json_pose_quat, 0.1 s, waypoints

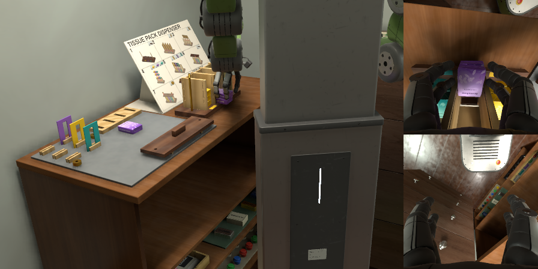R 261 -143 150, 0 0 -100, 0 100 0, 126, tips 18 -74 147, 18 74 147, -18 74 147, -18 -74 147. L 566 164 64, 5 8 -100, -86 50 0, 59, tips 18 38 147, 18 -37 147, -18 -38 147, -18 38 147. Base. Camera -1165 267 672, 91 0 -41, -3 -100 -7
{"right": {"position": [0.261, -0.143, 0.150], "rotation": [0.000, 0.001, 1.000, 0.000], "gripper": 0.126, "thumb": [0.018, -0.074, 0.147], "index": [0.018, 0.074, 0.147], "middle": [-0.018, 0.074, 0.147], "ring": [-0.018, -0.074, 0.147]}, "left": {"position": [0.566, 0.164, 0.064], "rotation": [0.041, -0.498, 0.866, 0.023], "gripper": 0.059, "thumb": [0.018, 0.038, 0.147], "index": [0.018, -0.037, 0.147], "middle": [-0.018, -0.038, 0.147], "ring": [-0.018, 0.038, 0.147]}, "base": [0.000, 0.000, 0.000]}

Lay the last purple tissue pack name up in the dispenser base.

{"left": {"position": [0.546, 0.165, 0.094], "rotation": [0.042, -0.460, 0.887, 0.022], "index": [0.018, -0.038, 0.147], "middle": [-0.018, -0.039, 0.147], "ring": [-0.018, 0.039, 0.147]}}
